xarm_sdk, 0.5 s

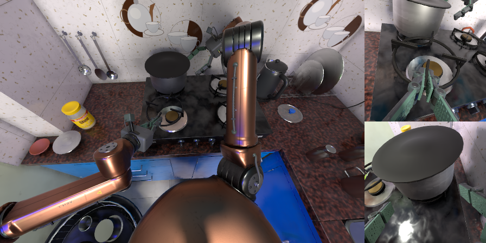R 583 -585 224, 43 66 -61, 84 -55 0, 138. L 485 -228 178, 31 -81 -49, -93 -36 0, 4. Camera 183 -54 667, 37 -41 -83, -75 -66 0
right.set_servo_cartesian([582.6, -585.1, 224.1, 179.9, -52.1, 56.9])
right.set_gripper_position(850)
left.set_servo_cartesian([484.9, -228.3, 177.5, 179.9, -60.6, -69.0])
left.set_gripper_position(28)

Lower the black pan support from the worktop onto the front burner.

right.set_servo_cartesian([582.4, -584.9, 224.3, 180.0, -52.2, 56.9])
left.set_servo_cartesian([459.7, -248.6, 177.7, 179.6, -61.0, -69.7])
left.set_gripper_position(0)
